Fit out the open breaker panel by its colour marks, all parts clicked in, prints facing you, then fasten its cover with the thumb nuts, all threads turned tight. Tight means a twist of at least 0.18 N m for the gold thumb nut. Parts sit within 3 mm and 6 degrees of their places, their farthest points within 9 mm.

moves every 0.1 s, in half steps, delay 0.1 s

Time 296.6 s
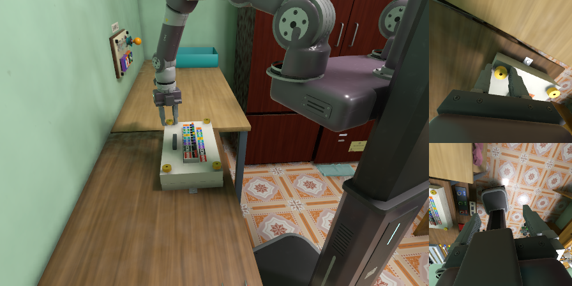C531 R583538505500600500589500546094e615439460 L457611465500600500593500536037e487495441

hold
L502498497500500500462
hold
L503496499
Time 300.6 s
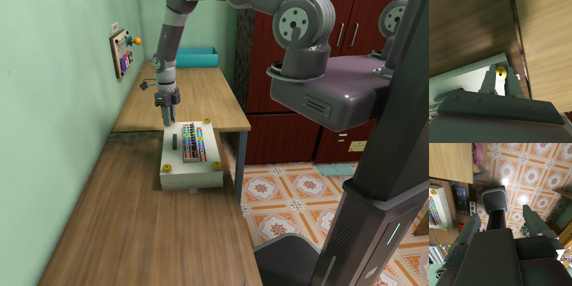C531 R583538505500600500589500546094e615439460 L457611465500600500538500592027e487495442

hold
hold
L503498499500494500500
L503498499500458500500
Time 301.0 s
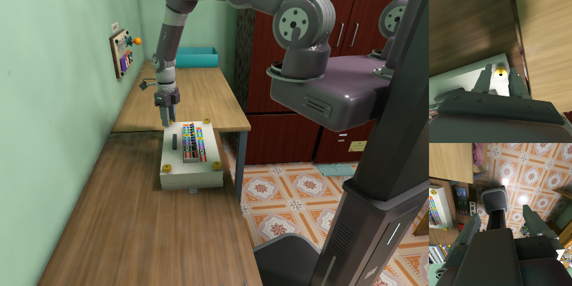C531 R583538505500600500589500546094e615439460 L457610465500600500533500594037e487495442

L503498499500416500500
L503498499499396502500
L503496499499394502500
L503496499499394502500
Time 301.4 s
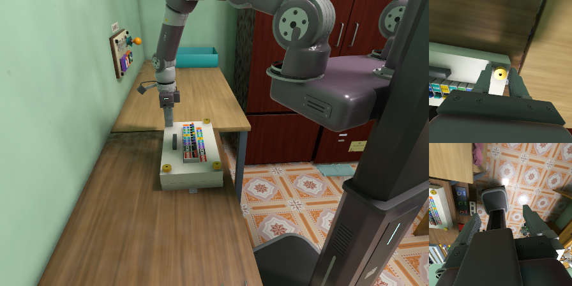C531 R583538505500600500589500546094e615439460 L457610465500600500469500595037e487495442

L503498499499394502500
L501498498500394500500
L501498498500394500500
L501498498499394502500
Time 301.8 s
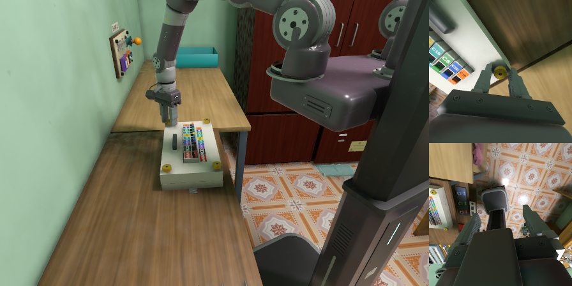C531 R583538505500600500589500546094e615439460 L457610465500600500411500546037e487495441

L503498499499394502500
L503498499500394500500
L503498499500394500500
L501496498499392502500
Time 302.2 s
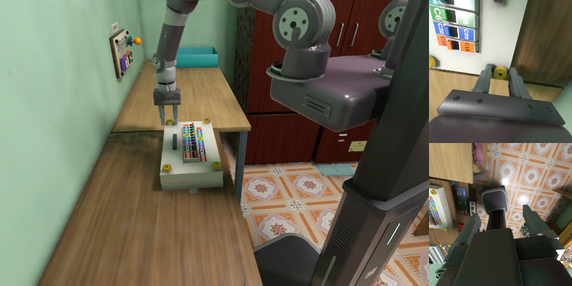C531 R583538505500600500589500546094e615439460 L457611465500600500405500470037e487495441

L501496498499394502500
L503498499500394500500
L503498499500394500500
L503498499500392500500
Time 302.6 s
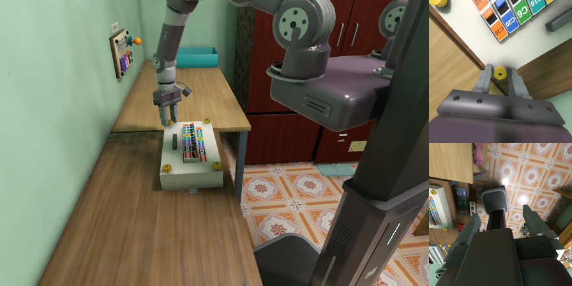C531 R583538505500600500589500546094e615439460 L457611465500600500454500411037e487495441

L503498499500394500500
L503498499499394502500
Re500500500 L501496498499394502500e495498504
L503496499500394500500
